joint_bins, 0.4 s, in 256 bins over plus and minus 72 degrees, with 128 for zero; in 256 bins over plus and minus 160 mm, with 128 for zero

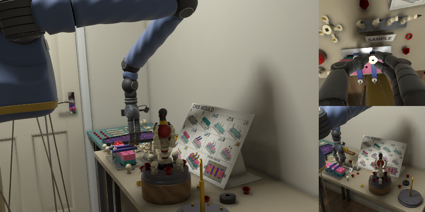R joints 98 7 -124 119 -58 -8 -65, 515 59 106, -1 -2 -100, -13 -99 2, 12, tips 0 -18 176, 15 16 177, -15 17 177. Torso joints 838. Base. Camera 53 -1442 505, 37 92 -15, 92 -38 -5

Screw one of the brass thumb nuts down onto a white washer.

123 133 134 127 122 128 202 0 128 128 128 128 128 128 128 128 128 128 128 128 128
